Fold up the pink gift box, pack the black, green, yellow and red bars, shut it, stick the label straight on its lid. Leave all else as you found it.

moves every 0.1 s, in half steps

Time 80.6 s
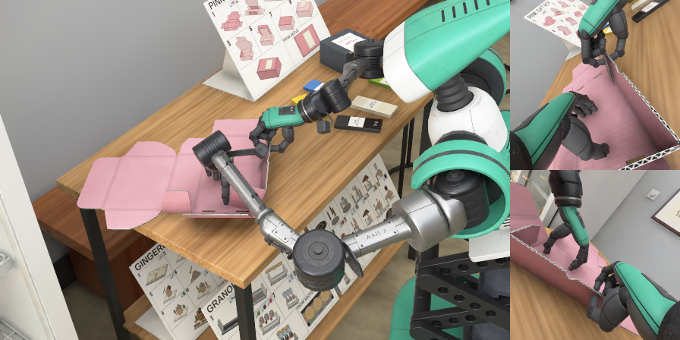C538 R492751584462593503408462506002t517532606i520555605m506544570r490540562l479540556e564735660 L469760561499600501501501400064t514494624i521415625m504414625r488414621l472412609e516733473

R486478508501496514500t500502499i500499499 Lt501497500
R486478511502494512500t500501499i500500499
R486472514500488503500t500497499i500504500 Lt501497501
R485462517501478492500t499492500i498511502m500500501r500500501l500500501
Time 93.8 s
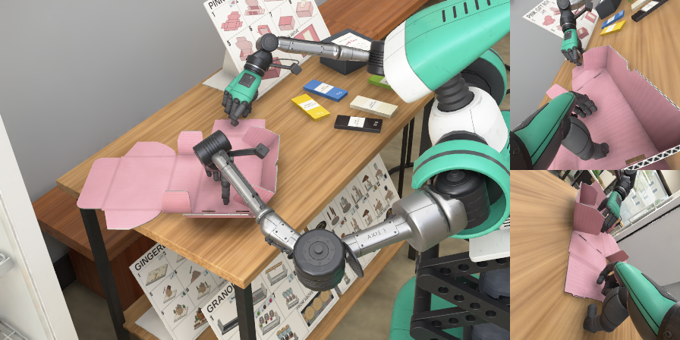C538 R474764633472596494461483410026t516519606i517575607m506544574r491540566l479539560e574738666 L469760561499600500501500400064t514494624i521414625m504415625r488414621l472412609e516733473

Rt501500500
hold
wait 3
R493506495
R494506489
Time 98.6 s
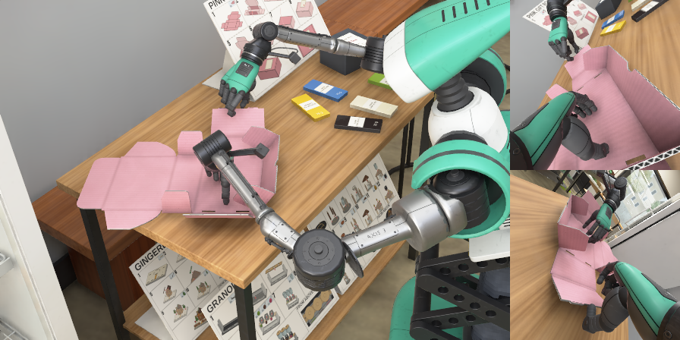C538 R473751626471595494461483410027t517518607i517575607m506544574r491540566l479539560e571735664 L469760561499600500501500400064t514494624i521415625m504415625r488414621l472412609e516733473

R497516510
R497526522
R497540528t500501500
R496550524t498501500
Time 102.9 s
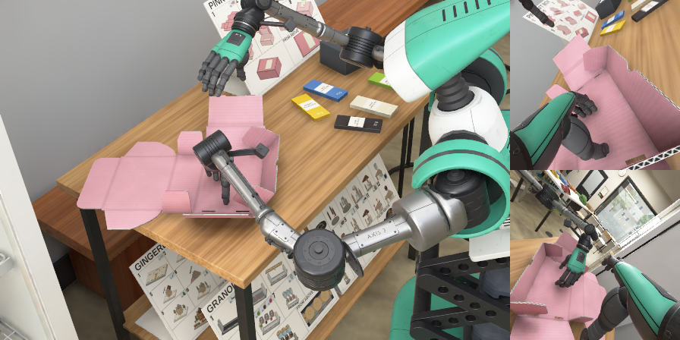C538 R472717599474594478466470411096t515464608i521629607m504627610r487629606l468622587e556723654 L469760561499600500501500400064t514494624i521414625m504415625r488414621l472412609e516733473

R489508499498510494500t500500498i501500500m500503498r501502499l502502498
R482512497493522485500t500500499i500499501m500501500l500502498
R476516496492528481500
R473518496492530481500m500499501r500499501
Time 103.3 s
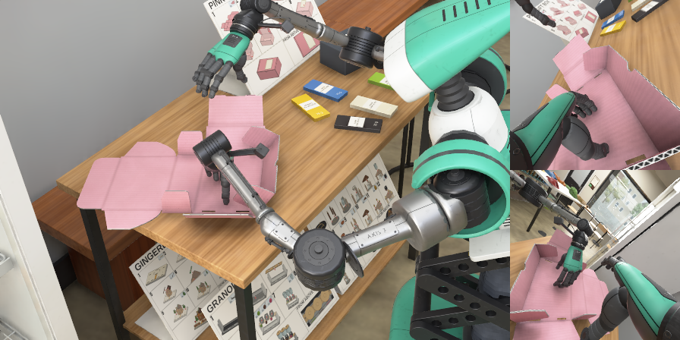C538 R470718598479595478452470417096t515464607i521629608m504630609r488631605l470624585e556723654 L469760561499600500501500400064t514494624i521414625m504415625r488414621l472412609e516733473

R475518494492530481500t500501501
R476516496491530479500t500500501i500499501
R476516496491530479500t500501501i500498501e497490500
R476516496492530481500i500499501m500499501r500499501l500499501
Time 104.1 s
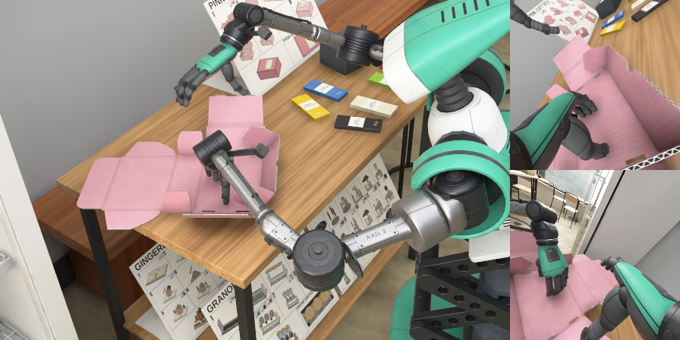C538 R463723596496596472415482451096t515466609i521627609m504628610r488629607l470623586e553720651 L469760561499600500501500400064t514494624i521414625m504415625r488414621l472412609e515733473

R476518496492530481500t500501501l500500501
R476518496492530481500i500499501m500499501l500501500
R476518496492530481500l501498502
R476518496492530481500t500501501i500499501r500499501
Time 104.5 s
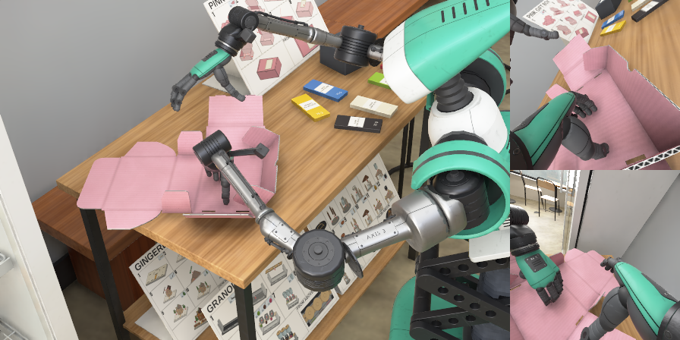C538 R459726595503594466404493472096t515467609i521626610m504627612r488628608l470623586e551719649 L469760561499600500501500400064t514494624i521414625m504415625r488414621l472412609e515733473

R476518496492530481500i500499500
R478518497491530479500m500499501l500501499
R478518497491530479500t500501501i500499500l500500501
R476518499494530479500m500499501r499499500l500501499
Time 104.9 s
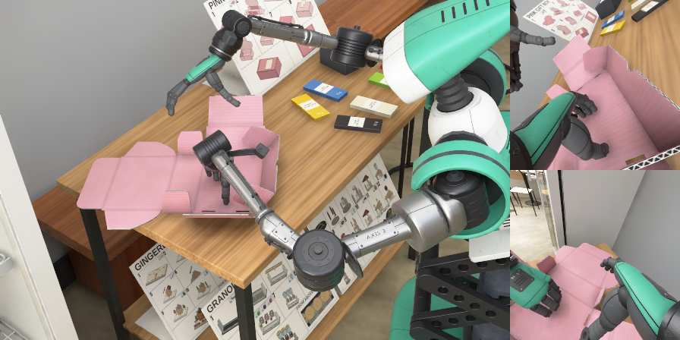C538 R456729594508591459400507495096t515468610i521625611m504626612r488627609l470623586e548717645 L469760561499600500501500400064t514494624i521414625m504415625r488414621l472412609e515733473

R476518496494530479500t500502501m500499500l501498502e488484479
R476518496492530481500t499500500i500501500m500499501r500499501e488484479
R478518497492530481500t500501501
R480520498492530481500t500499500l500501499
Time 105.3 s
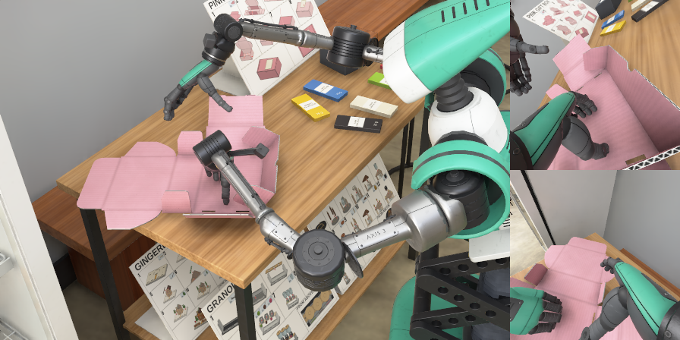C538 R453731593511587453403519514096t515469611i521626611m504625613r487626609l471619590e546714640 L469760561499600500501500400064t514494624i521414625m504415625r488414621l472412609e515733473

R480522498492530481500t500501501i500498501m500499501r500499500
R482524497492528481500m500499500
R483542498494518487500i500498501
R483566498498508494500
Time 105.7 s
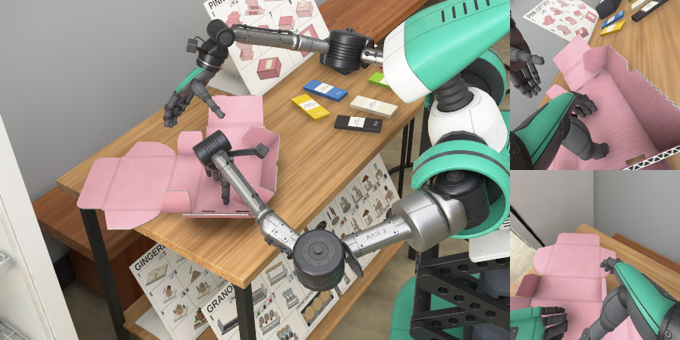C538 R450736592512583445412534532096t515470612i521624612m504624614r488625609l471620589e543714635 L469760561499600500501500400064t514494624i521414625m504415625r488414621l472412609e515733473

R484582500
R489582499
R493560501
R494528502
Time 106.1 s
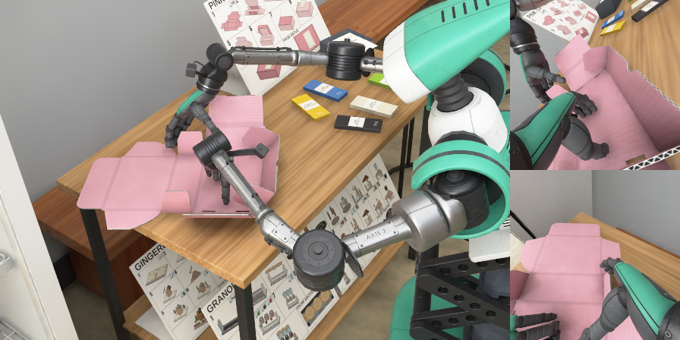C538 R449750592512582445412535533096t515470612i521624612m504624613r488625609l471620589e544722636 L469760561499600500501500400064t514494624i521414625m504415625r488414621l472412609e515733473

R494508502
hold
hold
R507506499502500499500
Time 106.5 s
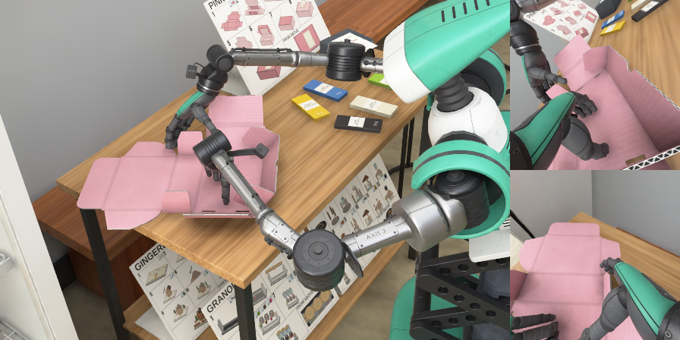C538 R449751592512583445412535533096t515470612i521624612m504624613r488625609l471620589e544722636 L469760561499600500501500400064t514494624i521414625m504415625r488414621l472412609e515733473

R524506498e518502532
R533500499503500500500
R534486498502500503500
R535480495502498503500
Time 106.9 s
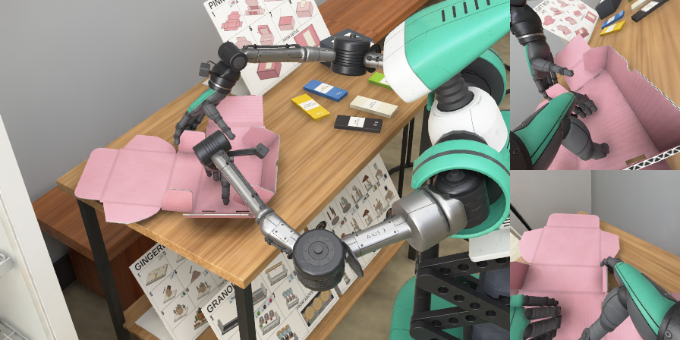C538 R456749592510584447411532534096t515470612i523628609m504625613r488625609l471620589e548722644 L469760561499600500501500400064t514494624i521415625m504415625r488414621l472412609e516733473

R539476494501498504500i498496503
R542476495502500506500i497494504
R547482495502500506500i496493505
R549490494502500506500i496494504m502496502
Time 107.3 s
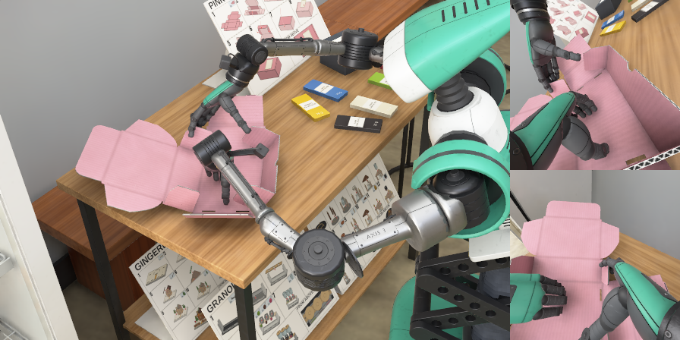C538 R466744591505585448410526534096t515470612i523622613m502628611r488625609l471620589e554722651 L469760561499600500500500400064t514494624i521415625m504415625r488414621l472412609e516733473

R549498494502500506500i495496502m503494503e533500538
R546506497502500506500i497499500m503495503
R544512498501500504500
R539516497501500504500i501503499m501500500
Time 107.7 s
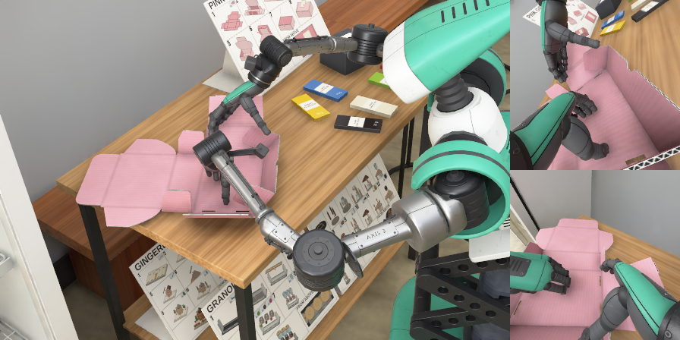C538 R477744590500586450409521535096t515470612i519621614m505622615r488625609l471620589e561723659 L469760561499600500501500400064t514494624i521415625m504415625r488414621l472412609e515733473

R533520497504498505500i502503499m499502499
R520518499502498503500i502502499
R506512501i501501499
hold
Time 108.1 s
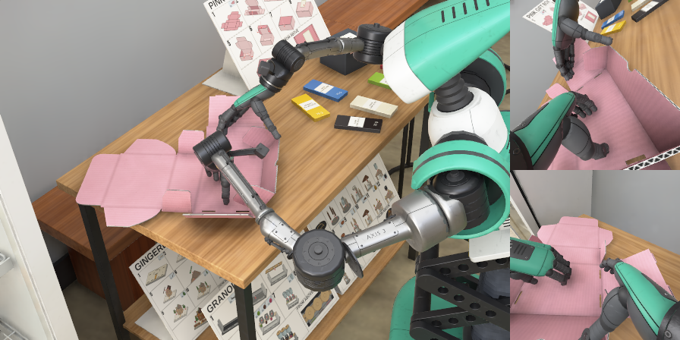C538 R482747590498587451408518534096t515470612i521624613m504624614r488625609l471620589e565725662 L469760561499600500501500400064t514494624i521414625m504415625r488414621l472412609e515733473

hold
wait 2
R487462500
R481424502
R477424503504492502500e480462485
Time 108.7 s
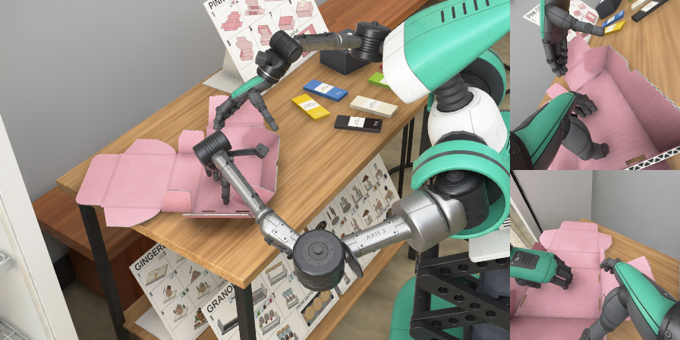C538 R480738590499587451408518534096t515470612i521624612m504624614r488625609l471620589e563722661 L469760561499600500501500400064t514494624i521414625m504415625r488414621l472412609e515733473

R473450508507484505500e484470487
R470470511509478508500
R469484512512472511500
R467490513514470512500
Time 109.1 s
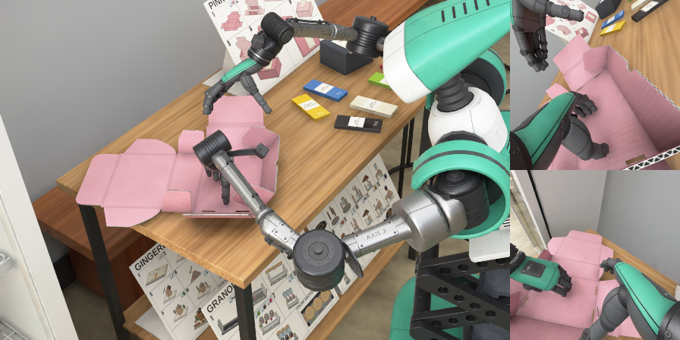C538 R475729592501590457403510520096t515470612i521624612m504624614r488625609l471620589e560718658 L469760561499600500501500400064t514494624i521414625m504415625r488414621l472412609e515733473

R468492515513470510500
R468490515512470511500
R468492515512470511500
R468492515513470510500
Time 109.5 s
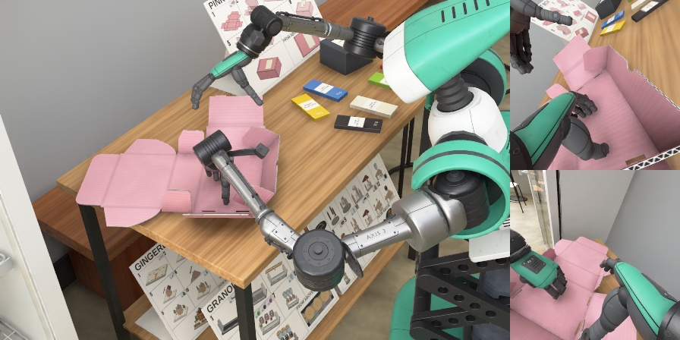C538 R471727595501594465400502501096t515470612i521624612m504624614r488625609l471620589e558717656 L469760561499600500501500400064t514494624i521414625m504415625r488414621l472412609e515733473

R467492513514470512500
R469492512514470512500
R470492514512470511500
R470492514512470511500
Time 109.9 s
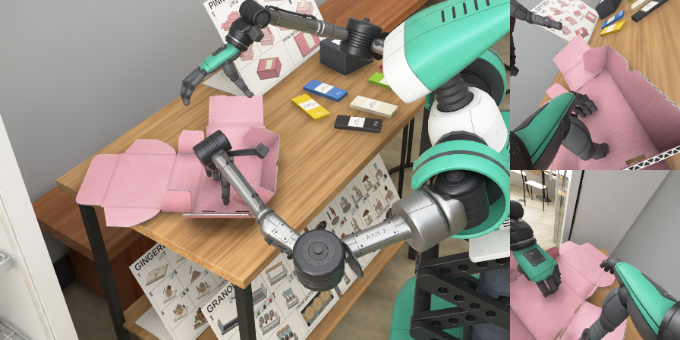C538 R464724599500597475403494475096t515470612i521624612m504624614r488625609l471620589e555716653 L469760561499600500501500400064t514494624i521414625m504415625r488414621l472412609e515733473

R468492515514470512500
R468492515514470512500
R470492514512472511500
R479498509508484507500e494488489
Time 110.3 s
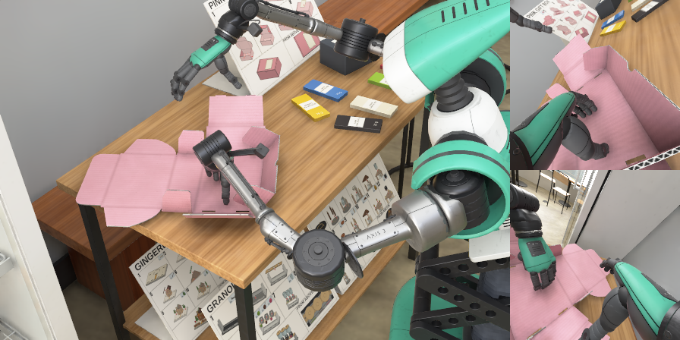C538 R459721602496599484411489456096t515470612i521624612m504624614r488625609l471620589e551714648 L469760561499600500501500400064t514494624i521414625m504415625r488414621l472412609e515733473

hold
R494504499500500500500
hold
R493506501
